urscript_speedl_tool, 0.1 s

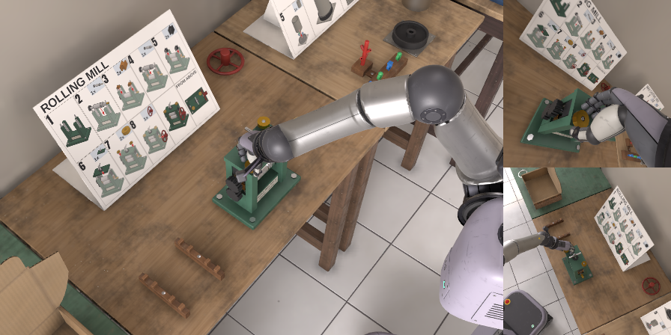R 0 1048 775, 0 100 1, -47 0 88, 35, tips 12 16 104, 18 63 106, 4 63 105, -11 63 102. Base. Camera 1241, 0 81 59, 100 0 0

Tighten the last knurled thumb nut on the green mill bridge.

speedl(in_tool([-0.002, -0.005, 0.002, -0.01, -0.01, -1.93]), a=5)
rq_move(145)
set_thumb([0.000, 0.000, 0.000])
set_index([0.000, 0.000, 0.000])
set_middle([0.000, 0.000, 0.000])
set_ring([0.000, 0.000, 0.000])
set_base([0.000, 0.000, 0.00])
